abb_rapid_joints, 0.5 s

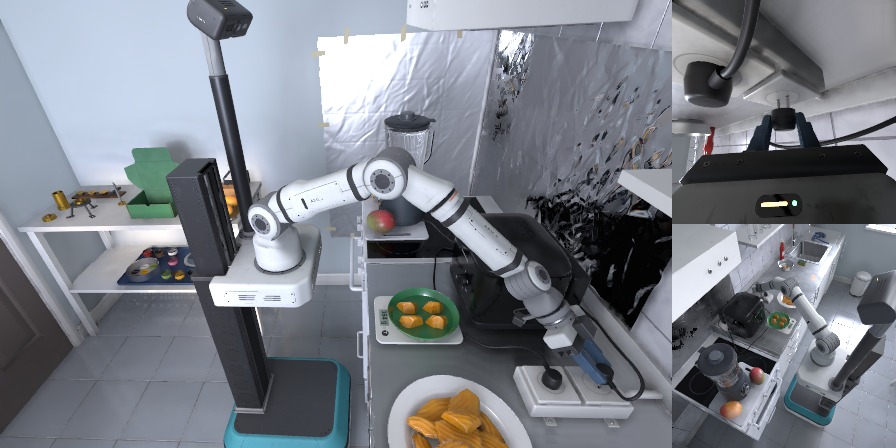R joints 24 57 71 -80 13 89, 807 -380 89, 60 -50 -63, 63 77 -1, 34. Torso joints 590. Base. Camera 331 -857 736, -9 85 -52, 100 7 -5
MoveAbsJ [23.7,56.8,71.2,-80.1,12.6,89.4], vmax, fine, tool0;
g_MoveTo 34.2;
Set_torso [590.1];
Set_base [0.0,0.0,0.0];

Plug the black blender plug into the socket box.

MoveAbsJ [23.7,57.8,70.9,-83.3,12.5,92.7], vmax, fine, tool0;
g_MoveTo 24.8;
Set_base [-0.1,0.0,0.0];
